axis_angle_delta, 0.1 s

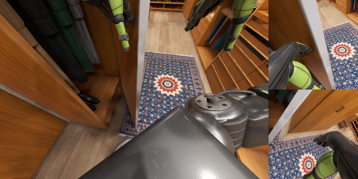R 190 -344 1232, 4 -12 -99, 100 -8 5, 96, tips 15 -12 123, 21 106 124, 4 106 125, -13 107 122, -28 104 102. L 316 -177 1233, -12 -35 -93, -80 59 -11, 96, tips 15 12 123, 21 -106 124, 4 -106 125, -13 -107 122, -28 -104 102. Camera 81 -42 1337, 49 -32 -81, -55 -84 0

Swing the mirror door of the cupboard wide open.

right position: 0.0 -0.1 0.0; rotation: 0.05 0.29 -0.96 0.1
left position: -0.6 -2.2 -0.1; rotation: 0.01 0.01 -1.00 2.3; thumb: 0.0 0.0 0.0; index: 0.1 0.0 0.0; middle: 0.0 0.0 0.0
